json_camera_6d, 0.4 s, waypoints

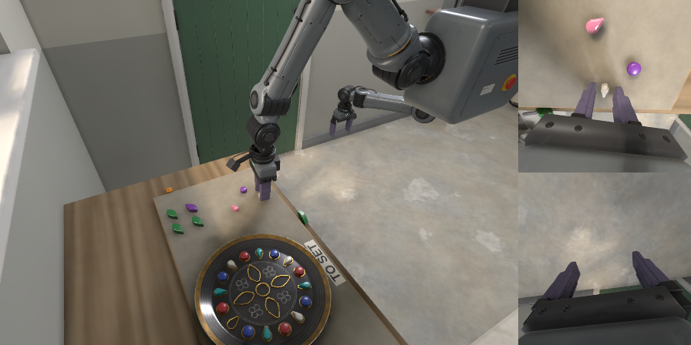R 425 -219 1574, 1 77 64, -88 30 -36, 94. L 9 55 876, 0 77 64, -31 -60 73, 33. Base. Camera 1410, -1 -77 -64
{"right": {"position": [0.425, -0.219, 1.574], "rotation": [0.466, 0.560, -0.685, -0.885, 0.300, -0.357], "gripper": 0.094}, "left": {"position": [0.009, 0.055, 0.876], "rotation": [-0.950, 0.199, -0.241, -0.312, -0.604, 0.733], "gripper": 0.033}, "base": [0.000, 0.000, 0.000]}

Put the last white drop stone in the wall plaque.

{"right": {"position": [0.425, -0.219, 1.574], "rotation": [0.466, 0.561, -0.685, -0.885, 0.300, -0.357], "gripper": 0.094}, "left": {"position": [0.009, 0.057, 0.876], "rotation": [-0.950, 0.197, -0.242, -0.312, -0.604, 0.733], "gripper": 0.011}, "base": [0.000, 0.000, 0.000]}
